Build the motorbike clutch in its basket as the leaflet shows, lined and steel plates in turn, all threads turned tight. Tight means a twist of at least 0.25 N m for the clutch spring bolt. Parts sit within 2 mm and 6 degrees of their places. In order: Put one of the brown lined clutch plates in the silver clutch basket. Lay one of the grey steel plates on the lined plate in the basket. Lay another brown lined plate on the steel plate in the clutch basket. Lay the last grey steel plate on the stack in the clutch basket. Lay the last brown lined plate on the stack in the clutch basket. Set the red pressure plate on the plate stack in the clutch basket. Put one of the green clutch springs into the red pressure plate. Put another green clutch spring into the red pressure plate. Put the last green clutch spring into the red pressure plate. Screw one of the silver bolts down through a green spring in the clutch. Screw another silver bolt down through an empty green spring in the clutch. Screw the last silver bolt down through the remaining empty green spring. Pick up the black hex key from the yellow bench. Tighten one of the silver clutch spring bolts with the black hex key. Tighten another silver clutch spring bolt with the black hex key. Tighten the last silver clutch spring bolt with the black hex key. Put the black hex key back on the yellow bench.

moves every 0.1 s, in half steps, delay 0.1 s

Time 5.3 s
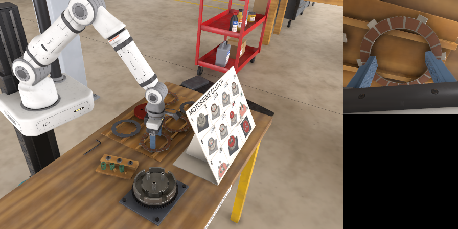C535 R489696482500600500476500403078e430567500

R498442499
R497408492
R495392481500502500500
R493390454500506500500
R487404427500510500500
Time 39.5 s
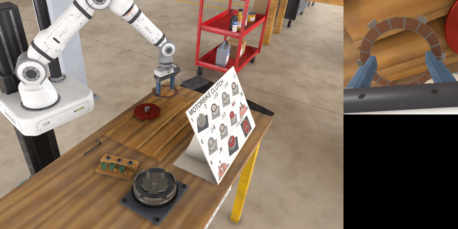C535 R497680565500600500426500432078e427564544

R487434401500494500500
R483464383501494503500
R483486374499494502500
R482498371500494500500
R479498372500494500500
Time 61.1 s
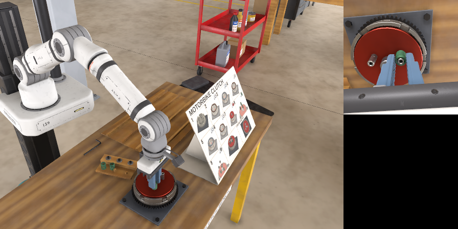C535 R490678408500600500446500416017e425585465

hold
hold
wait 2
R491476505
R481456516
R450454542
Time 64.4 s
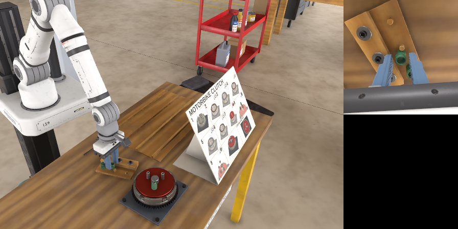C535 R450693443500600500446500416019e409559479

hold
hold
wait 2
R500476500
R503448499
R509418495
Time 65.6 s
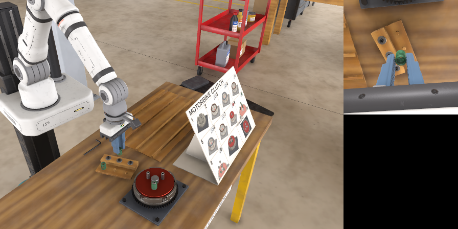C535 R464667436500600500446500416018e406554484

R608492443
R608500443
R605506446
R594510450
R570516462
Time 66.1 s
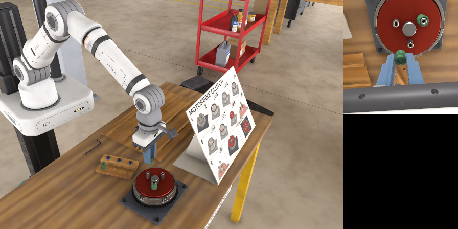C535 R490667421499600500446500416018e422573474

R544520477
R522518489
R508512497
hold
hold
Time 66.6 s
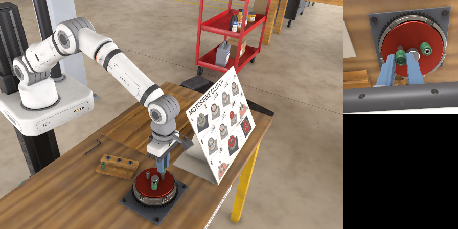C535 R496671418500600500446500416018e427581471

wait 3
R500500500
R500502500
R500506500
R499510502
R499512502
R499516502
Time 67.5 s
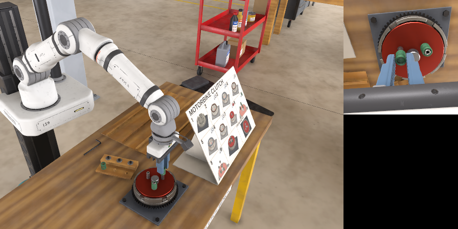C535 R496672418500600500446500416018e427581471

R500500500
hold
hold
hold
hold
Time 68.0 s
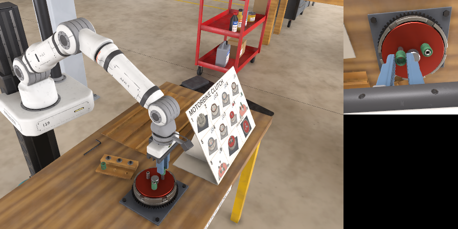C535 R496672418500600500446500416018e427581471

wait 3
R502500501
hold
R501502503
hold
hold
R497500501
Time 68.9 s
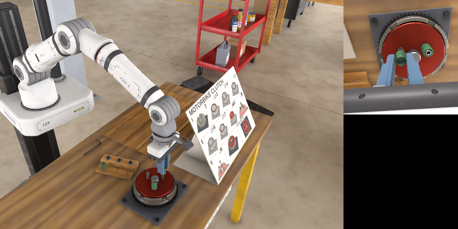C535 R497672418500600500446500416018e427581471

R498502499
hold
R501500498
hold
R500500500
hold
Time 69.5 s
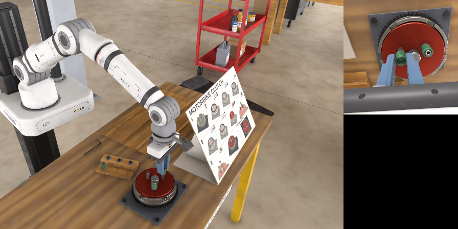C535 R497672418500600500446500416018e427581471

R499502502
R499506502
R500510500
R500512500
R500512500
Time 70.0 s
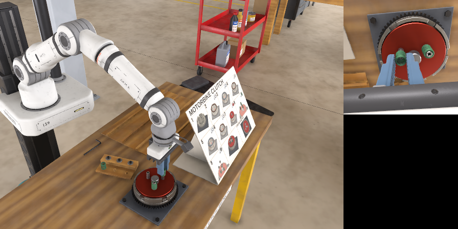C535 R497674418500600500446500416018e428582471

R500512500
R500512500
R500512500
R500512500
R500510500
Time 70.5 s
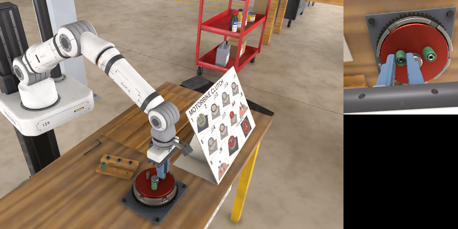C535 R497678418500600500446500416018e428583470

R500504500500500500510
R500500500500500500508
hold
hold
hold
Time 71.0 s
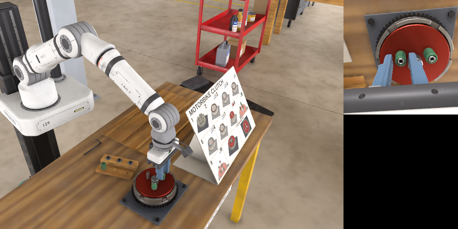C535 R497678418500600500446500416026e428583470

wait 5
R492478503
R481458509
R447454524
R415468538
R394482547
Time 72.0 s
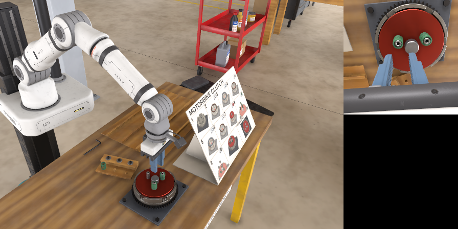C535 R487671423500600500446500416026e421571474

R388492551
R386498550
R386502550
R386512550
R391524550
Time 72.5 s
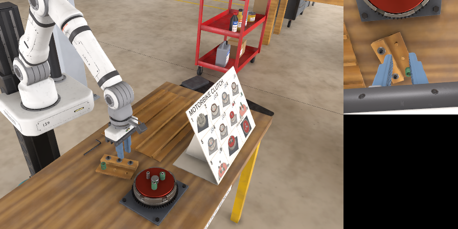C535 R458671436500600500446500416026e403553484

R404544543
R424560533
R455562520
R481550509
R495530502
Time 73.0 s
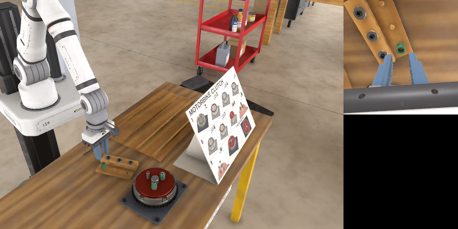C535 R441684443500600500446500416026e400552483

hold
hold
hold
R502518501
R502534501
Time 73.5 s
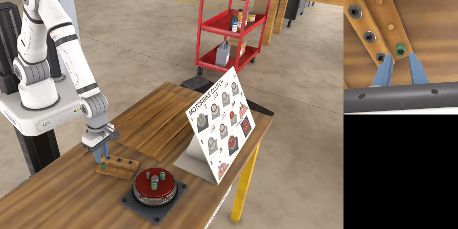C535 R441687443500600500446500416026e402553482

R502538501
R500528500
R500514500
hold
R500500500
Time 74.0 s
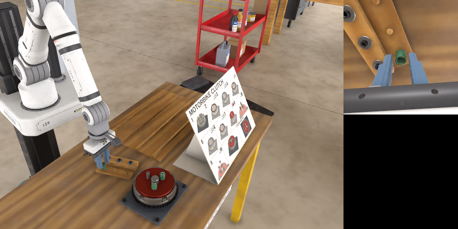C535 R441693443500600500446500416026e405556479

R498500499500502500487
hold
R500500500500500500500
hold
hold
hold
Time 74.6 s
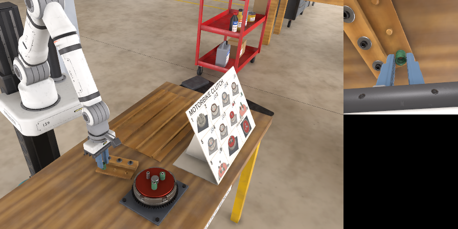C535 R441693443500600500446500416018e405556479

R500500500500500500494
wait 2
R500472500
R503440499
R514406493
R534392481
R565404464
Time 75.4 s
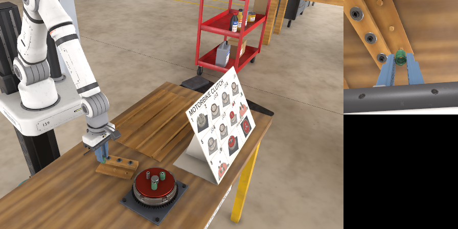C535 R443679442500600500446500416018e398550485

R590432449
R610466437
R619488432
R618500434
R610508437
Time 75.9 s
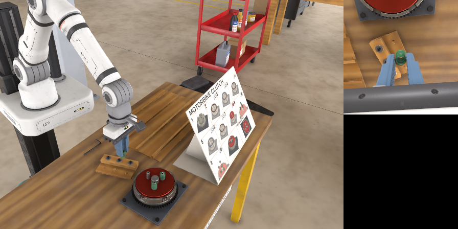C535 R469666428499600501446500416018e411561478

R584516453
R554524468
R526520485
R509514495
hold
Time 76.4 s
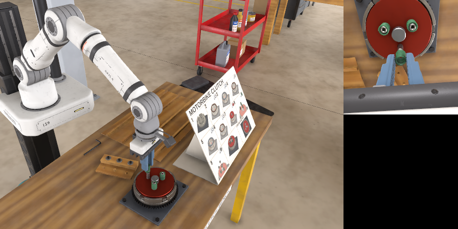C535 R485670418499600500446500416018e420572472

hold
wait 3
R500502500
R500506500
R500510500
R499512502
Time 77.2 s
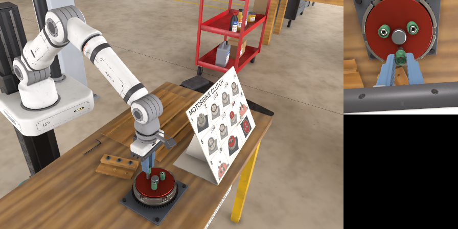C535 R485672418500600500446500416018e420572472

R499516502
R500500500
hold
hold
hold
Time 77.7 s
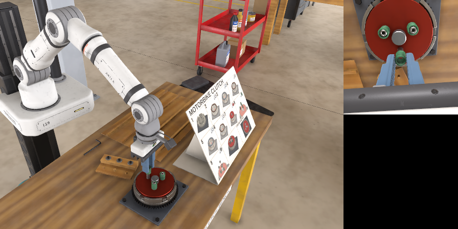C535 R485672418500600500446500416018e420573472

hold
hold
R499498502
R499500502
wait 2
R501500503
R499500502
hold
